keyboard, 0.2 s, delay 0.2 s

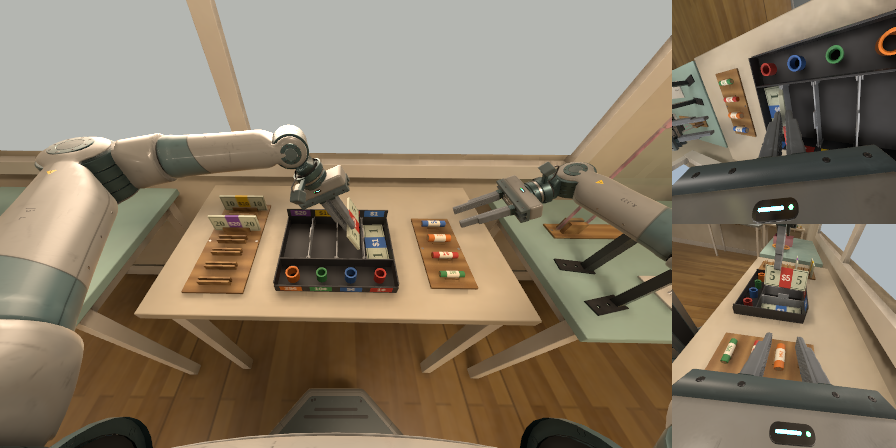R 364 462 464, -87 50 1, 1 0 100, 44. L 33 450 420, 49 87 -2, -87 49 4, 7. Base. Head 0 47. Camera 582, 0 73 68, 100 0 0

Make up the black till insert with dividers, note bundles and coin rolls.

L> a1 x7
